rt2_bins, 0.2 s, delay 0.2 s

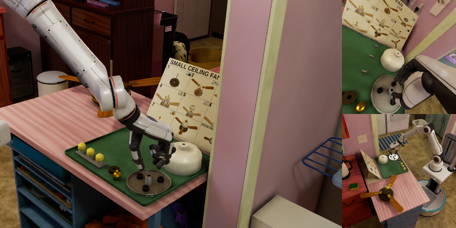R 244 -588 81, 0 0 -100, 78 -63 0, 33, tips 21 40 176, 33 94 178, 9 94 178, -14 57 93, -30 56 84. Base. Camera -763 -1047 765, 84 33 -42, 39 -92 6

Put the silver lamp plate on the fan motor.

0 128 128 116 128 128 128 192 128 128 128 128 128 128 128 128 128 128 128 128 128 128 128 128 128 128
